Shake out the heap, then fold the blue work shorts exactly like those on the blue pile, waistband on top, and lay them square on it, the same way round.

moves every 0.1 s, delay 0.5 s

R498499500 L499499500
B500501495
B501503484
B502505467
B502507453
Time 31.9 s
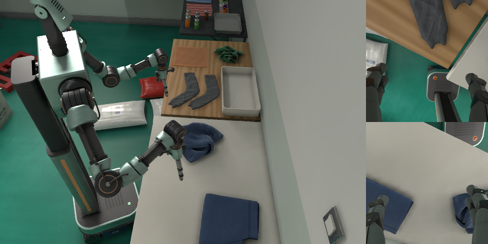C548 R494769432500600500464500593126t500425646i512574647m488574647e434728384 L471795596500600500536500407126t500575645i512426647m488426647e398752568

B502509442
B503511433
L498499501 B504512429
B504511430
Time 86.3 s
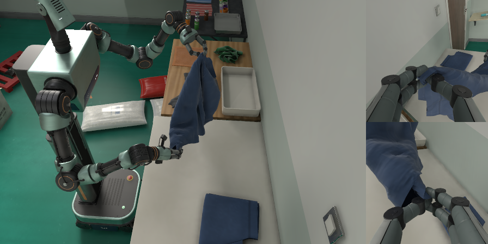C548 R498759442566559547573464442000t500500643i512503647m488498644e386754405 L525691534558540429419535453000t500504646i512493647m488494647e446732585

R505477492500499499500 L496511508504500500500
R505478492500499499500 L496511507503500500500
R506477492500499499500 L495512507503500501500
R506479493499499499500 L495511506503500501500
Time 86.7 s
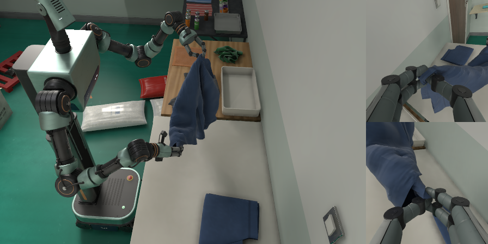C548 R499749438565560546574462445000t500501643i512503647m488497644e390748396 L524695539558544431419536455000t500504646i512493647m488494647e443733590

R506479494 L495512505503500501500
R506480494500499499500 L496511505502500500500
R506480495500499499500 L496510505502500500500
R506480495m500482489 L495511504503500501500
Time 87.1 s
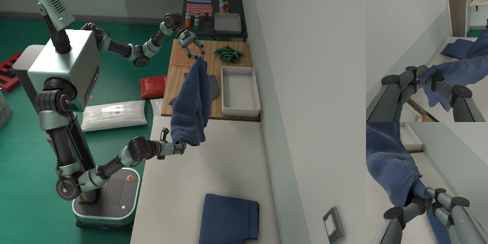C548 R501739434565559548575461446000t500501643i512503647m488497644e395743390 L523701542557549434418538457000t500504646i512493647m488494647e440734593

R507481496499500499500 L495511503503500501500
R506482496 L496511503
R503488498500499499500 L497506502501500500500
hold
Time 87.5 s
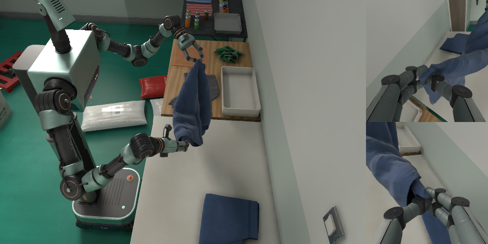C548 R505730431565559548575460447000t500501643i512503647m488497644e401739388 L522707544557552436418539458000t500504646i512493647m488494647e437736595

hold
hold
hold
hold
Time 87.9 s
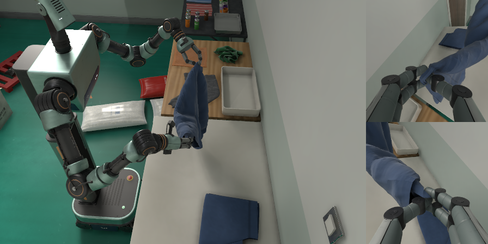C548 R508723429565559548575459448000t500501643i512503647m488497644e407736389 L521712546556555438417539460000t500504646i512493647m488494647e434737596

hold
L499499500
hold
hold
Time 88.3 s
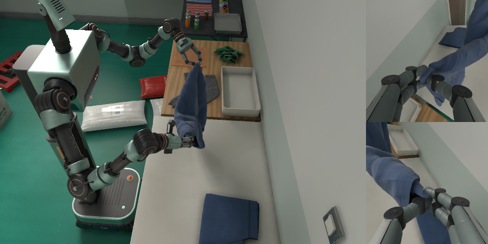C548 R508722429565558549575459449000t500501643i512503647m488497644e408736389 L520713546556555438417540460000t500504646i512493647m488494647e434738596

hold
hold
hold
hold
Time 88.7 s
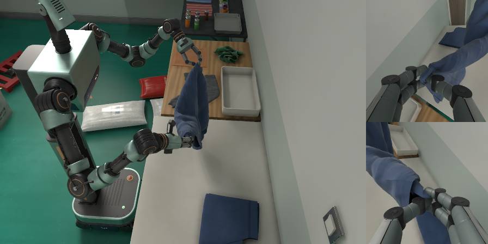C548 R508722429565558548575459449000t500501643i512503647m488497644e408736389 L521713546556555438417540460000t500504646i512493647m488494647e434738596

hold
hold
hold
hold
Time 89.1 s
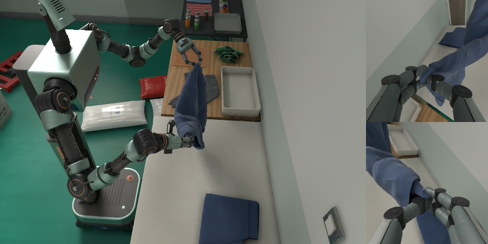C548 R508722429565558548575459449000t500501643i512503647m488497644e408736389 L521713546556555438417540460000t500504646i512493647m488494647e434738596

hold
hold
hold
hold
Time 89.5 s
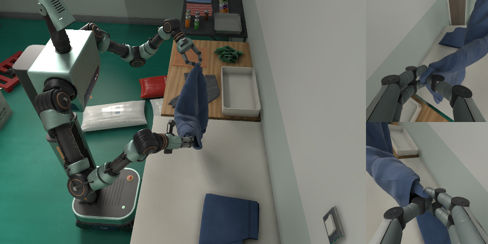C548 R508722429565558548575459449000t500501643i512503647m488497644e408736389 L521713546556555438417540460000t500504646i512493647m488494647e434738596

hold
hold
hold
hold
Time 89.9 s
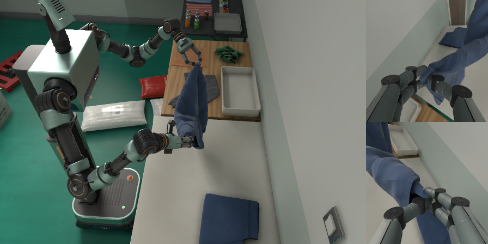C548 R508722429565558548575459449000t500501643i512503647m488497644e408736389 L521713546556555438417540460000t500504646i512493647m488494647e434738596

hold
hold
hold
hold
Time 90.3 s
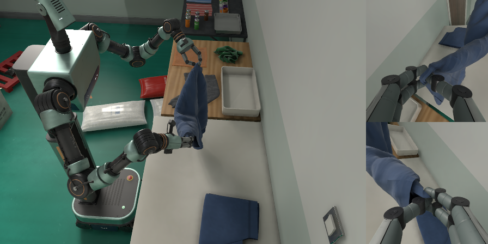C548 R508722429565558548575459449000t500501643i512503647m488497644e408736389 L521713546556555438417540460000t500504646i512493647m488494647e434738596

hold
hold
hold
hold
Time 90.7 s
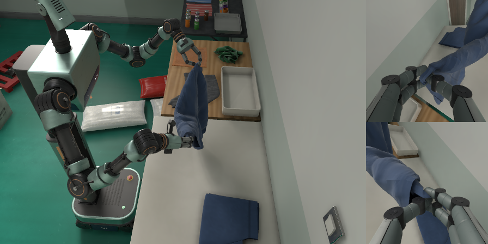C548 R508722429565558548575459449000t500501643i512503647m488497644e408736389 L521713546556555438417540460000t500504646i512493647m488494647e434738596

hold
hold
hold
hold
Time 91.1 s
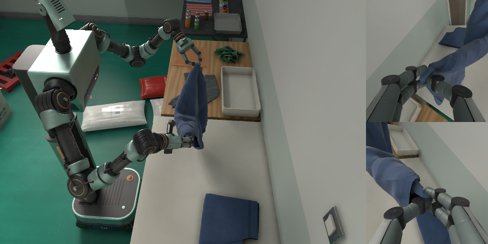C548 R508722429565558548575459449000t500501643i512503647m488497644e408736389 L521713546556555438417540460000t500504646i512493647m488494647e434738596

hold
hold
hold
hold
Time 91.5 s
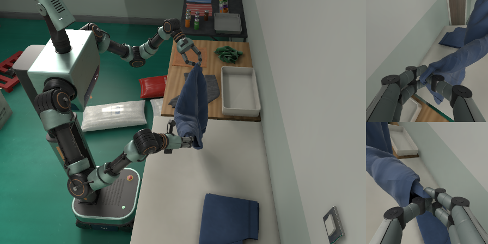C548 R508722429565558548575459449000t500501643i512503647m488497644e408736389 L521713546556555438417540460000t500504646i512493647m488494647e434738596

hold
hold
hold
hold
hold
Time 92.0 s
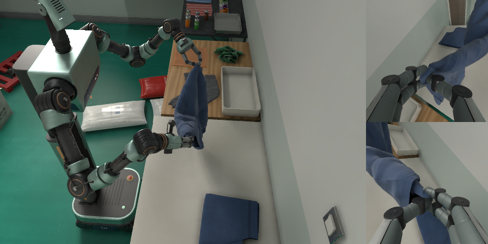C548 R508722429565558548575459449000t500501643i512503647m488497644e408736389 L521713546556555438417540460000t500504646i512493647m488494647e434738596

hold
hold
hold
hold
hold
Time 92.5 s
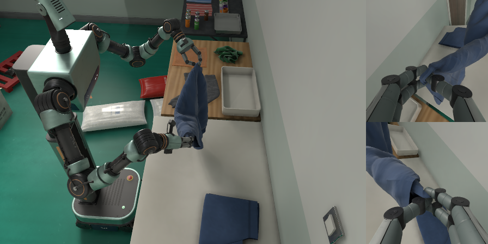C548 R508722429565558548575459449000t500501643i512503647m488497644e408736389 L521713546556555438417540460000t500504646i512493647m488494647e434738596

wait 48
R501492505501500499500 L500503499501501500500
R503486510503500499500 L501509498
R504483513503500499500 L502512498501500500500
R505483513503500499500 L502513498501500500500
R505481514503500498500 L502513497501500500500
R504480514504500498500 L502513497502500500500
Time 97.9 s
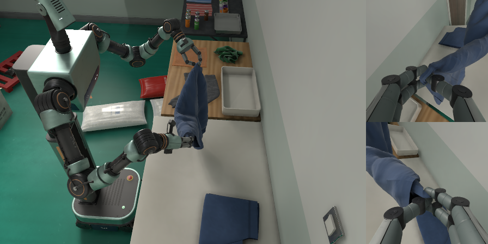C548 R508722429565558548575459449000t500501643i512503647m488497644e408736389 L521713546556555438417540460000t500504646i512494647m488494647e434738596

R505479515504500498500 L502514497
R506478515504500498500 L502516496502501501500
R506477517504500498500 L503517496
R507476518504499498500 L504517496502501500500
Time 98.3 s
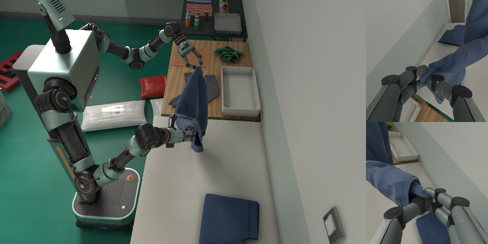C548 R511716434566555551575460447000t500501643i512503647m488497644e414737394 L522718544556556439417540461000t500504646i512494647m488494647e433740593

R507476518505499497500 L504518497502500500500
R507475519505500497500 L503519496502500500500
R507474519505500498500 L503519495502500500500
R507473519505500498500 L503519495502501501500
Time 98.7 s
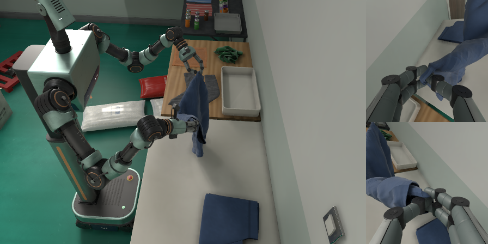C548 R514707440567551554574461445000t500501643i512503647m488497644e422737401 L524725543555558440416540463000t500504646i512494647m488494647e432743589

R507475518505500497500 L504519496502501501500
R507475518505500497500 L504519496502500500500
R507475518505500498500 L503519495502500500500
R506475518505500498500 L503518495502500500500
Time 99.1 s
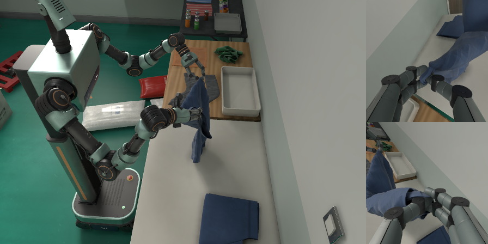C548 R517697448569545557573462443000t500501643i512503647m488497644e431736410 L526733541554560442416541464000t500504646i512494647m488494647e431746584

R505477517504500498500 L503516496502501500500
R505477516504500498500 L503516496502501501500
R505480515504499498500 L503515497502500500500
R505481514504499498500 L503514497502500500500
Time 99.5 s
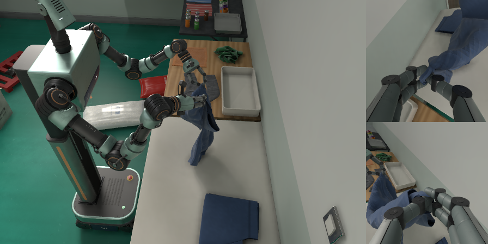C548 R521687457570538560572464440000t500501643i512503647m488497644e439732419 L528742539553563443415541466000t500504646i512494647m488494647e430748579

R505481513504500498500 L502513496
R504482512503500498500 L502511497501500500500
R503482512503500498500 L501512497501500500500
R503484511503500498500 L501511497502500500500
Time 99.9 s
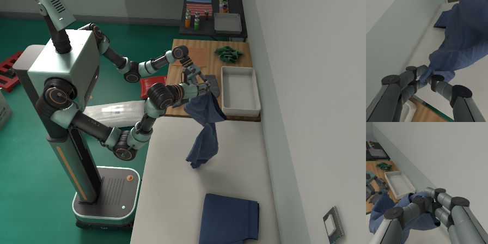C548 R525677464570533563571466438000t500501643i512503647m488497644e445727428 L530750537552565444415541468000t500504646i512494647m488494647e429750575

R501489507 L500506498
hold
hold
R498499499
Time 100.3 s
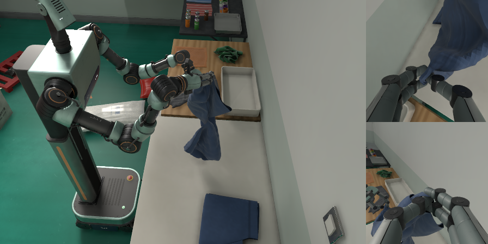C548 R527669470571528565571468437000t500501643i512503647m488497644e449723434 L532757536552566446414541469000t500504646i512494647m488494647e429751572

hold
L499500500
Lt500477485i500517490m500517490
Lt500503496i500495498m500494498
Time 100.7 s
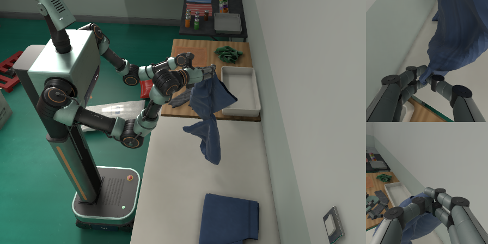C548 R529665473571525566570468436000t500501643i512503647m488497644e450721437 L533760535552567447414542470000t500504646i512494647m488494647e429751571

Lt500528500i500476500m500473500
L498498500t500529501i500469501m500473501
Lt500533501i500471501m500471501
Lt500517500i500484500m500485500
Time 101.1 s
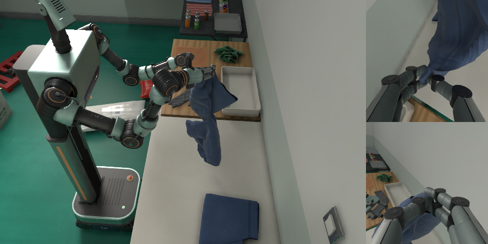C548 R529665473571525566570468436000t500501643i512503647m488497644e450721437 L533760535552567447414542470000t500504646i512494647m488494647e429751571

Lt500508500i500494500
Lt500501500i500499500m500498500
hold
hold
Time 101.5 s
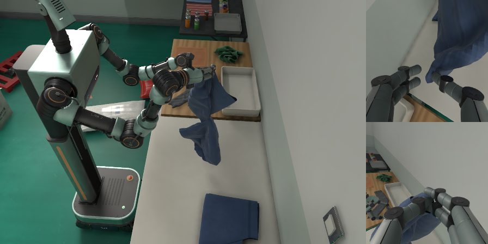C548 R529665473571525566570468436000t500501643i512503647m488497644e450721437 L533760535552567447414542470029t500523645i512477647m488476646e429751571

hold
hold
hold
L494492507t500504500i500496500m500496500
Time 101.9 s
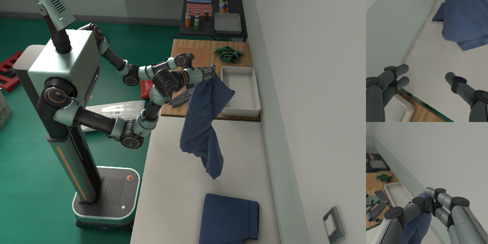C548 R529665473571525566570468436000t500501643i512503647m488497644e450721437 L533760535552567447414542470060t500540646i512462647m488462646e428751571

L489485514t500513500i500488500m500487500
L485482520t500514500i500486500m500486500
L483482521m500489500
L480482522
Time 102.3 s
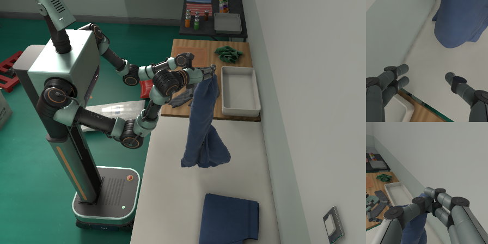C548 R529665473571525566570468436000t500501643i512503647m488497644e450721437 L533760535552567447414542470060t500539645i512462647m488462647e428751571

L478482522499500500500
L475483523
L473486523498499500500
L472487523498498499500
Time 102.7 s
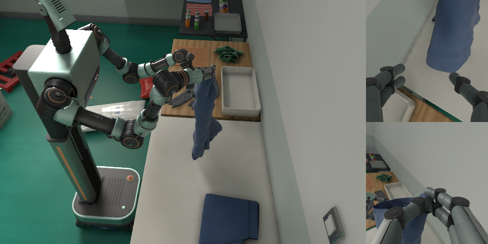C548 R529665473571525566570468436000t500501643i512503647m488497644e450721437 L529756540552567447414542470079t500549646i512453647m488452647e427751577

L471489521497498498500
L471491518497498498500
L472493516497499498500
L475495514498499498500
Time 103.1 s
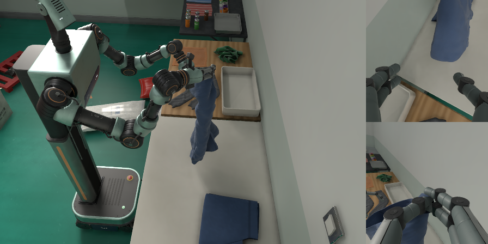C548 R529665473571525566570468436000t500501643i512503647m488497644e450721437 L520749550552567446415542469089t500554645i512448647m488448647e421748592

L478496512498499498500
L485497507
hold
hold
